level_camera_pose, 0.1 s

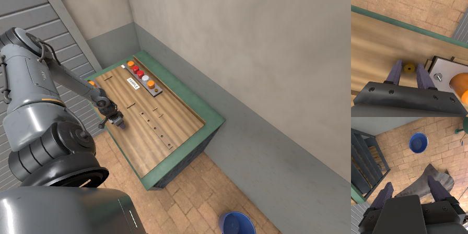R 358 564 -228, 0 100 0, 57 0 -82, 94. L -365 803 385, 0 100 0, -72 0 69, 40. Base. Head 55 61. Camera 831, 0 87 48, 100 0 0
R589641193500600500557500418094 L409701346500600500428500569040 B500500500 E500500

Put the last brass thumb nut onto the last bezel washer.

L409701346500600500428500569043
